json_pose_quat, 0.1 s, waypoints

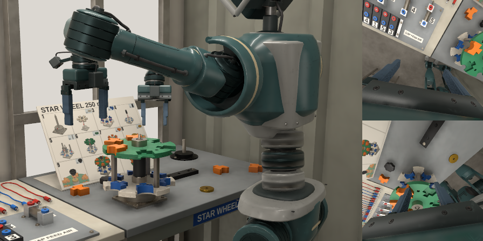R 475 -114 225, -18 23 -96, -79 -61 0, 59. L 379 300 311, -1 0 -100, 1 -100 0, 110. Base. Camera -480 1179 527, 54 -82 -18, -83 -55 1
{"right": {"position": [0.475, -0.114, 0.225], "rotation": [0.067, -0.887, 0.437, 0.132], "gripper": 0.059}, "left": {"position": [0.379, 0.300, 0.311], "rotation": [0.002, -1.000, -0.005, 0.003], "gripper": 0.110}, "base": [0.000, 0.000, 0.000]}

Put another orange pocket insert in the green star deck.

{"right": {"rotation": [0.074, -0.888, 0.436, 0.127]}, "left": {"rotation": [0.000, -1.000, 0.000, 0.000]}, "base": [-0.009, 0.024, -0.171]}
